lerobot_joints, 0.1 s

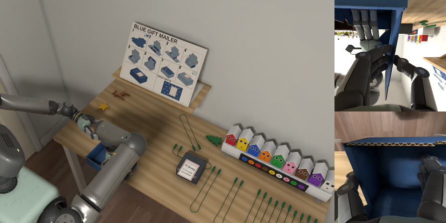R joints 103 6 -124 92 -67 10 83, 506 -67 811, 0 -17 -99, -1 99 -17, 121, tips 0 -70 145, 23 67 147, 0 69 147, -23 69 147. L joints 87 49 -121 91 9 44 -23, 571 73 928, 3 -97 -26, 100 1 7, 1, tips 0 12 142, 23 -4 145, 0 -7 145, -23 -11 144. Torso joints 686. Base. Camera -123 -682 2243, 57 32 -75, 52 -85 3
{"right_j1.pos": 102.6, "right_j2.pos": 5.8, "right_j3.pos": -123.7, "right_j4.pos": 92.3, "right_j5.pos": -67.1, "right_j6.pos": 10.2, "right_j7.pos": 83.4, "right_grip.pos": 96, "right_thumb_x.pos": 0.0, "right_thumb_y.pos": -70.3, "right_thumb_z.pos": 145.0, "right_index_x.pos": 23.0, "right_index_y.pos": 66.7, "right_index_z.pos": 147.0, "right_middle_x.pos": 0.0, "right_middle_y.pos": 68.8, "right_middle_z.pos": 146.5, "right_ring_x.pos": -23.0, "right_ring_y.pos": 68.5, "right_ring_z.pos": 146.5, "left_j1.pos": 87.1, "left_j2.pos": 49.4, "left_j3.pos": -120.6, "left_j4.pos": 90.6, "left_j5.pos": 9.5, "left_j6.pos": 44.4, "left_j7.pos": -22.6, "left_grip.pos": 1, "left_thumb_x.pos": 0.0, "left_thumb_y.pos": 11.6, "left_thumb_z.pos": 142.1, "left_index_x.pos": 23.0, "left_index_y.pos": -3.6, "left_index_z.pos": 144.9, "left_middle_x.pos": 0.0, "left_middle_y.pos": -6.9, "left_middle_z.pos": 144.9, "left_ring_x.pos": -23.0, "left_ring_y.pos": -10.5, "left_ring_z.pos": 144.2, "t1.pos": 685.6, "forward.pos": 0.0, "left.pos": 0.0, "turn_left.pos": 0.0}

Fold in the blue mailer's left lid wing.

{"right_j1.pos": 101.2, "right_j2.pos": 1.9, "right_j3.pos": -125.2, "right_j4.pos": 90.1, "right_j5.pos": -68.7, "right_j6.pos": 9.6, "right_j7.pos": 84.8, "right_grip.pos": 96, "right_thumb_x.pos": 0.0, "right_thumb_y.pos": -70.2, "right_thumb_z.pos": 145.0, "right_index_x.pos": 23.0, "right_index_y.pos": 84.7, "right_index_z.pos": 141.1, "right_middle_x.pos": 0.0, "right_middle_y.pos": 69.5, "right_middle_z.pos": 146.7, "right_ring_x.pos": -23.0, "right_ring_y.pos": 68.1, "right_ring_z.pos": 147.1, "left_j1.pos": 87.0, "left_j2.pos": 49.5, "left_j3.pos": -120.6, "left_j4.pos": 90.9, "left_j5.pos": 9.6, "left_j6.pos": 44.4, "left_j7.pos": -22.9, "left_grip.pos": 0, "left_thumb_x.pos": 0.0, "left_thumb_y.pos": 5.1, "left_thumb_z.pos": 139.6, "left_index_x.pos": 23.0, "left_index_y.pos": 1.9, "left_index_z.pos": 142.4, "left_middle_x.pos": 0.0, "left_middle_y.pos": -2.4, "left_middle_z.pos": 142.9, "left_ring_x.pos": -23.0, "left_ring_y.pos": -8.1, "left_ring_z.pos": 143.7, "t1.pos": 684.4, "forward.pos": 0.0, "left.pos": -0.3, "turn_left.pos": 0.0}
